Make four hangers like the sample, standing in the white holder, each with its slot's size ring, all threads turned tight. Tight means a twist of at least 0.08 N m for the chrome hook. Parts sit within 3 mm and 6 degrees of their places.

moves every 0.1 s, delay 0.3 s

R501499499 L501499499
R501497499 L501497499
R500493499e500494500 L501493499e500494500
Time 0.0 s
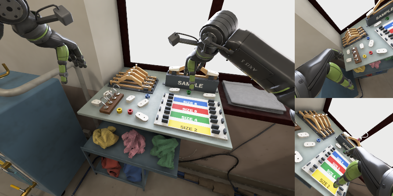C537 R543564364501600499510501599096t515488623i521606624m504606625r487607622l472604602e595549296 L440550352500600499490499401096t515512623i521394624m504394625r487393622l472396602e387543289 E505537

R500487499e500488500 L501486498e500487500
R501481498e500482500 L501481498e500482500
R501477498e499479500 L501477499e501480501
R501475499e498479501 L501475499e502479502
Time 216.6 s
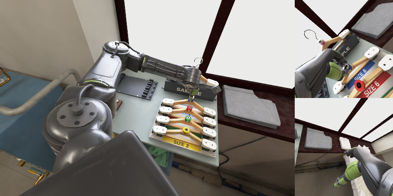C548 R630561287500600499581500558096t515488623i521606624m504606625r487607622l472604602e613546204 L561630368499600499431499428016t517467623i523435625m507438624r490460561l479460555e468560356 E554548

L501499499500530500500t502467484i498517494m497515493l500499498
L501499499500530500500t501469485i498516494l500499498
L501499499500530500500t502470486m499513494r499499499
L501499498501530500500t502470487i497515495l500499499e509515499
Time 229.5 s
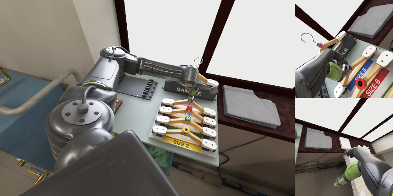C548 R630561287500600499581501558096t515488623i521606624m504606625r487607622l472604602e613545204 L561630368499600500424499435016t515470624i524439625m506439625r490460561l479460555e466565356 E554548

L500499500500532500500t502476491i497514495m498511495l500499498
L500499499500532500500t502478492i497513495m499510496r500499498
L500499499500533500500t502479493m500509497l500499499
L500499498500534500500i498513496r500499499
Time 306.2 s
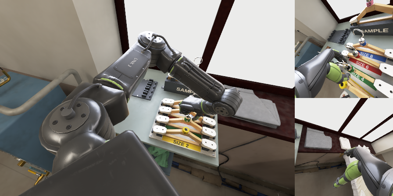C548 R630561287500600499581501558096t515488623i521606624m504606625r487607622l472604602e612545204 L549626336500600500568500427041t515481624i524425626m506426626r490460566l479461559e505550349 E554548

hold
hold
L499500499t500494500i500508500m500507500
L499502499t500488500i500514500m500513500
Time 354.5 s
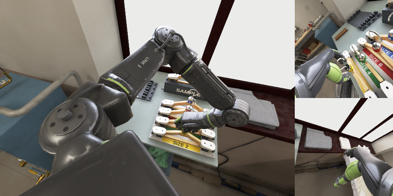C548 R630563287500600499581501558096t515488623i521606624m504606625r487607622l472604602e613546203 L544628320500600500594500467041t515481624i524425625m506426625r490459561l478461556e512547346 E554548

L501499501500446500500
L501499501500445499500l500499501e474507513
L500499501500445499500
L500499502500445499500e463503513
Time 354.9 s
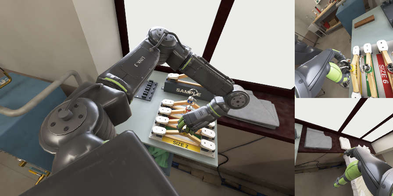C548 R630563287500600499581501558096t515488623i521606624m504606625r487607622l472604602e613546203 L545627320499600500593501537041t515481625i524425625m506426625r490460566l479462559e506550349 E554548

L499500502500445499500
L499499501500446499500e455499510
L498499501500446500500
L498499502500445500500e452496504
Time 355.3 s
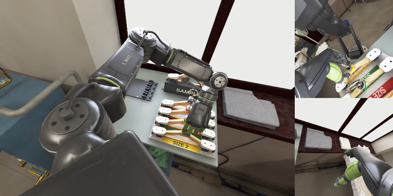C548 R630563287500600499581501558096t515488623i521606624m504606625r487607622l472604602e613546203 L546627321500600500534500594041t515481625i524425625m506426625r490460566l479461559e490551355 E554548

L498499501500448499500
L498498500500451499500e464492498
L498498499500458499500
L499498498500467499500
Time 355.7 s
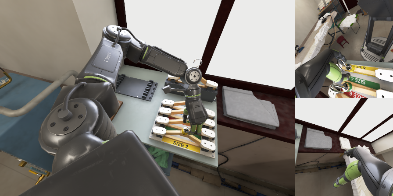C548 R630563287500600499581501558096t515488623i521606624m504606625r487607622l472604602e613546203 L545627322499600500454500589041t515481625i524425625m506426625r490460566l479461559e470550356 E554548

L499499498500472500500
L499499498500473500500e490500499
L498499498500473500500
L498499499500473500500
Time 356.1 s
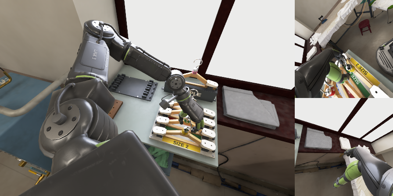C548 R630563287500600499581501558096t515488623i521606624m504606625r487607622l472604602e613546203 L545627323500600500415500552041t515481625i524425625m506426625r490460566l479461559e460545356 E554548

L499499499500473500500
L499499499500473500500
L499499499500469500500
L499499499500463500500
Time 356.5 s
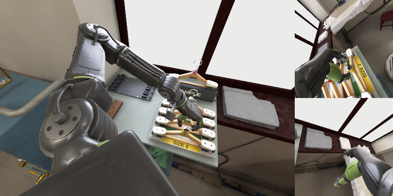C548 R630563287500600499581501558096t515488623i521606624m504606625r487607622l472604602e613546203 L544627322499600499401499514041t515481625i524425625m506426625r490460566l479461559e456549355 E554548

L499499498501457500500
L499499497501452500500e545511505
L500499496500447500500
L500499497500445500500e564513498
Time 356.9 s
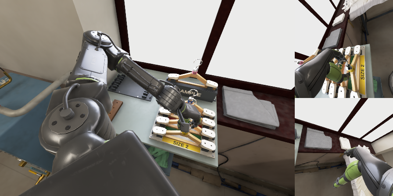C548 R630563287500600499581501558096t515488623i521606624m504606625r487607622l472604602e613546203 L543627322499600499408499461041t515481625i524425625m506426625r490460566l479461559e461555356 E554548

L499499496501444500500
L499499496501444501500e560510488
L500500496500446501500e555491486
L501501497500452501500e546480486
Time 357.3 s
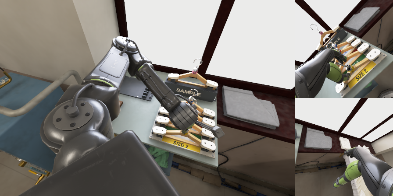C548 R630563287500600499581501558096t515488623i521606624m504606625r487607622l472604602e613546203 L543627321501600499466499406041t515481625i524425625m506426625r490460566l479461559e486561355 E554548

L501504498500462501500e532482488
L501507500500477501500e520491491
L500509501
L499506501
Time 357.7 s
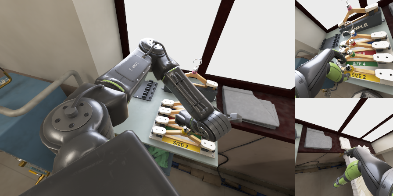C548 R630563287500600499581501558096t515488623i521606624m504606625r487607622l472604602e613546203 L543628321500600499535499406041t515481625i524425625m506426625r490460566l479461559e505556350 E554548

L499501500500500500500
hold
hold
L499500499t500494500i500504500m500505500
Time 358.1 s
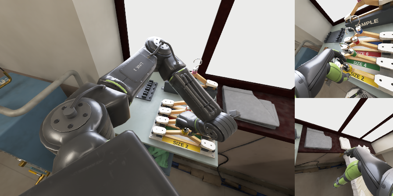C548 R630562287500600499581501558096t515488623i521606624m504606625r487607622l472604602e613546203 L544631321500600500542500409041t515481625i524425625m506426625r490460566l479461559e507556348 E554548

L499501499t500487500i500512500m500512500
L499501499t500487500m500512500
L499500500500502500500t500495500i500508500m500504500
L499500500500516500500t501490497i499504499m500504498r500500499l500500499
L499500500500532500500t502476490i498510496m500510495r500500497l500500497
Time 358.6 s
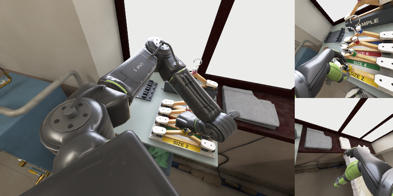C548 R630563287500600499581501558096t515488623i521606624m504606625r487607622l472604602e613546203 L543631321500600500542500409024t515473625i524433625m506434626r490460566l479461559e507556348 E554548

L499500500500544500500t504465483i498516493m499516492e482486508
L499499500500550500500t504465483i498518493m499516492r500500497l501499497
L499499500500553500500t504464481i497520492m499518491r500500497
L499499500500553500500t504464481i496521492l501499498e443501514
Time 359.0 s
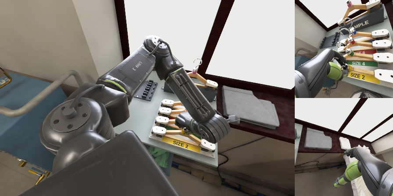C548 R630563287500600499581501558096t515488623i521606624m504606625r487607622l472604602e613546203 L543632321499600499510499401017t516468624i523435625m506437625r490460564l479461557e502553351 E554548

Re500501501 L500499499500553500500t504465482i496520492r500500497l500500498e429512512
L499499500500553500500t503467483m500517492l500500498
L500499501500552499500t503468484i498519493m500516493r500499497l500500498
L500499500500551500500t502469485m500515493l500499498
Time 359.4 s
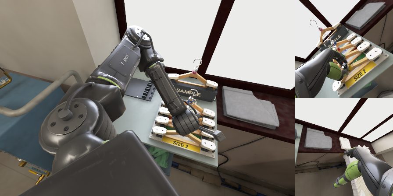C548 R630563287500600499581501558096t515488623i521606624m504606625r487607622l472604602e613546203 L544632321499600499435498424015t516466623i523435625m505438624r490460561l479460555e479552357 E554548

L501499500500540500500t502470486i498518494m500514494r499499498e484483497
L501499500499527500500i497517494l500499499
L501499499499521500500t502471487m500513494r499499499l500499499
L501499499500520500500
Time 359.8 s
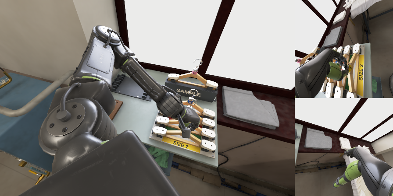C548 R630563287500600499581501558096t515488623i521606624m504606625r487607622l472604602e613547203 L544632321499600500401499489015t516467623i524435625m505438624r491459557l479459552e463547356 E554548

L500499499500521500500
L500499500500519500500
L500499500500518500500
L500499499501518500500e504503501
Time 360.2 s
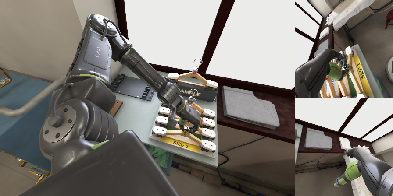C548 R630562287500600499581501558096t515488623i521606624m504606625r487607622l472604602e613546203 L544632321499600499403500523016t516467623i523435625m505438624r490458556l478458551e466539355 E554548

L500499498501517500500
L500499498500517501500e497519503
L500499498500518501500
L499499499500525500500e501527502
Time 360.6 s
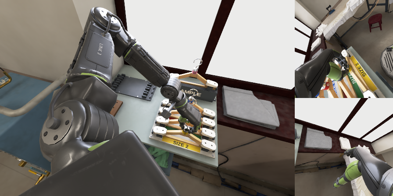C548 R630563287500600499581501558096t515488623i521606624m504606625r487607622l472604602e613546203 L544632322500600500412500548016t516467623i523435625m505438624r490458556l478458551e467540356 E554548

L499499498500536500500e508531503
L499499498500544500500t501472487r500499499
L500499497500550500500
L501499497500552500500
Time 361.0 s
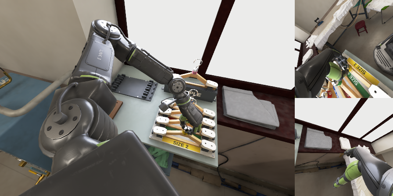C548 R630563287500600499581501558096t515488623i521606624m504606625r487607622l472604602e613547203 L545632322499600500434500575016t516467623i523435625m505438624r490458556l478458551e467551357 E554548

L500499497500554500500t502470487e549503495
L499499498500554500500
L499499498501554500500e547499489
L499499498501554500500
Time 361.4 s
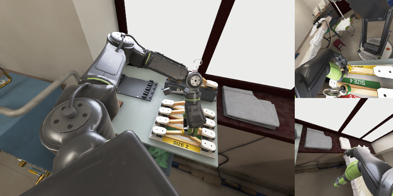C548 R630563287500600499581501558096t515488623i521606624m504606625r487607622l472604602e613546203 L545632321499600499503501600016t515467623i523436625m505438624r490457556l478458551e484556356 E554548

L499499499501554500500e539496486
L498499499501551500500
L498499500501544500500e527492489
L498499500501538501500
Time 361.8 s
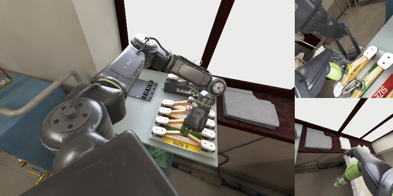C548 R630563287500600499581501558096t515488623i521606624m504606625r487607622l472604602e613547203 L544632320500600499576501566016t515467623i523436625m505438624r490457556l478458551e502555351 E554548

L498499500500530501500e515493493
L498499500500525500500
L498499500500524500500
L498499500500523500500
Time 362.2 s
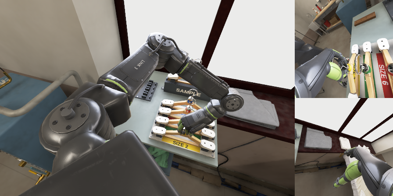C548 R630563287500600499581501558096t515488623i521606624m504606625r487607622l472604602e613546203 L544632321499600500600501507016t515468624i523436625m505438624r490457556l478458551e510552347 E554548

L498499500500523500500
L498499500500520500500t498470487m500510495e506494496
L498499500501511500500
hold
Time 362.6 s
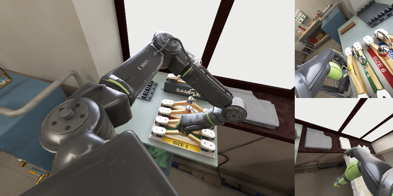C548 R630563287500600499581501558096t515488623i521606624m504606625r487607622l472604602e613547203 L544632321499600499596501471015t518468624i523436625m505440624r490457556l478458551e512550345 E554548

L498499500500501500500t495470487
hold
hold
Lt496480492i499511496m501506497
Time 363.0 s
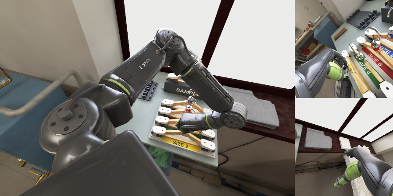C548 R630563287500600499581501558096t515488623i521606624m504606625r487607622l472604602e613546204 L544632321499600500591501458015t519468624i523436625m505440624r490457556l478458551e513549345 E554548

L499499499t499495499i500503500m500502500
Lt500502500i500499500m500499500
Lt500503500i500497500m499497500
L499497500t499507500i500494500m500493500r500500501l500500501
L499494500t498519500i500481500m500479501r500502504l501502503
